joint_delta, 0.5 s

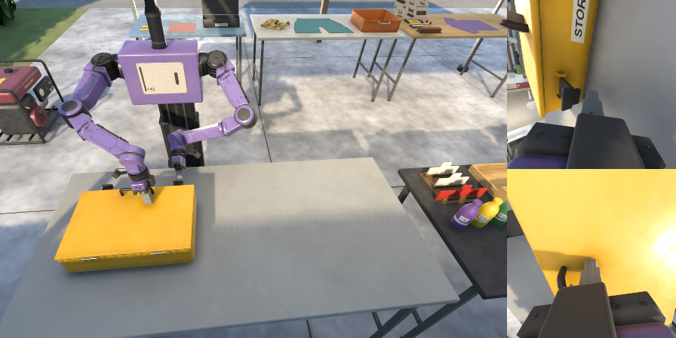R joints 77 19 92 71 -79 -91 -9, 600 -58 124, 15 6 -99, 99 -1 15, 0. L joints 60 28 71 114 -149 -100 47, 445 41 44, 77 -1 -64, -64 1 -77, 0. Torso joints 818. Base. Camera 1343 247 999, -71 11 -70, 12 99 3

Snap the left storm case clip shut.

R490494500484495513486501 L514498502485507524486501 B500500500
